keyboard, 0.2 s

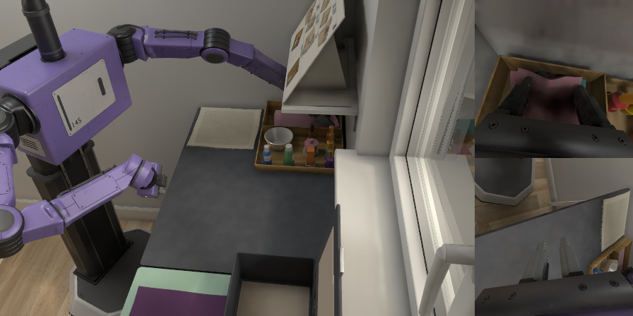R -298 949 980, 9 82 57, 13 -58 81, 22. L 276 1027 1380, 69 72 -11, -16 0 -99, 70. Base. Camera 1829, -5 66 75, 100 7 0

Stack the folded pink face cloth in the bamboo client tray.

L> a1 r1 x1
